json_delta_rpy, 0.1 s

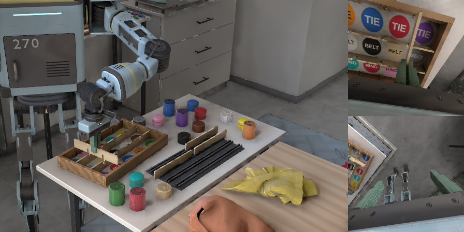R 385 -197 371, 0 0 -100, 0 -100 0, 110. L 465 156 79, 0 0 -100, 66 -75 0, 4. Base. Camera 2035 0 1025, -86 24 -46, 25 97 3

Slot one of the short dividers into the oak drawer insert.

{"left": {"position": {"x": 0.0, "y": 0.1, "z": -2.6}, "grip": 0.00}}
